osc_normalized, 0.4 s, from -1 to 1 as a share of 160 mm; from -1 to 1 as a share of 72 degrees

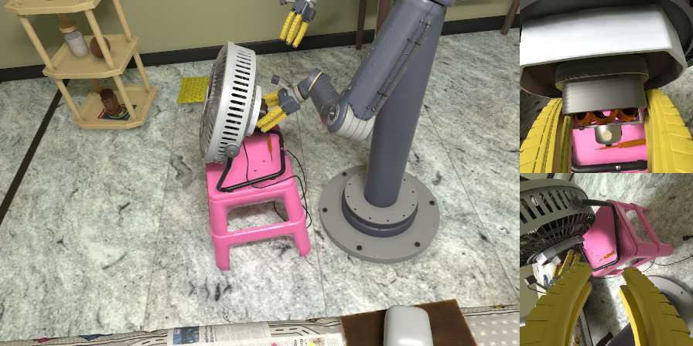R 365 -296 758, 50 50 -70, -37 -61 -70, 41. L 494 1 652, 86 -1 -50, -1 -100 0, 96. Camera 424 1111 1589, 6 -67 -74, -100 2 -10

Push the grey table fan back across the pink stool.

[0.001, 0.001, 0.000, 0.000, 0.000, 0.000, 0.27, 0.073, 0.003, 0.000, 0.000, 0.000, 0.000, -0.55]
